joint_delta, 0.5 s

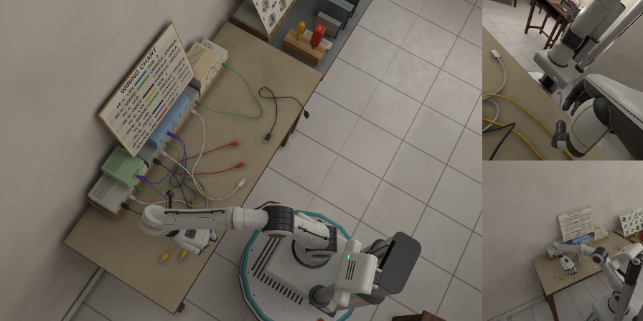R joints -29 28 79 -49 143 138, 467 232 67, -1 -3 -100, -96 -28 1, 13, tips 24 42 154, 24 91 156, 9 62 105, -14 57 94, -30 55 85. Torso joints 375. Base. Camera 233 501 1973, 13 -31 -94, -85 -52 6

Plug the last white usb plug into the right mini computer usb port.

R480589409673415752501t500501500i499500500m500500499r500500499l500500500 B500500500
